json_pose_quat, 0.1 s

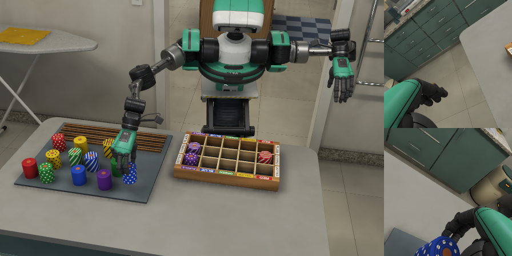R 718 -419 121, 0 0 -100, 94 -33 0, 46, tips 15 15 124, 24 76 125, 6 76 125, -9 40 59, -21 39 54. L 443 363 293, 0 0 -100, -100 0 0, 96, tips 15 12 123, 21 -106 124, 4 -106 125, -13 -107 122, -28 -104 102. Base. Camera 1873 -212 1057, -83 1 -55, 0 100 2
{"right": {"position": [0.718, -0.419, 0.121], "rotation": [0.001, -0.815, -0.579, 0.002], "gripper": 0.046, "thumb": [0.015, 0.015, 0.124], "index": [0.024, 0.076, 0.125], "middle": [0.006, 0.076, 0.125], "ring": [-0.009, 0.040, 0.059], "little": [-0.021, 0.039, 0.054]}, "left": {"position": [0.443, 0.363, 0.293], "rotation": [0.001, 0.707, -0.707, -0.001], "gripper": 0.096, "thumb": [0.015, 0.012, 0.123], "index": [0.021, -0.106, 0.124], "middle": [0.004, -0.106, 0.125], "ring": [-0.013, -0.107, 0.122], "little": [-0.028, -0.104, 0.102]}, "base": [0.000, 0.000, 0.000]}

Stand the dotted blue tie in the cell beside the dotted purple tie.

{"right": {"position": [0.708, -0.391, 0.156], "rotation": [0.001, -0.815, -0.580, 0.002], "gripper": 0.031, "thumb": [0.016, 0.028, 0.122], "index": [0.023, 0.069, 0.124], "middle": [0.006, 0.070, 0.123], "ring": [-0.010, 0.040, 0.058], "little": [-0.021, 0.040, 0.053]}}
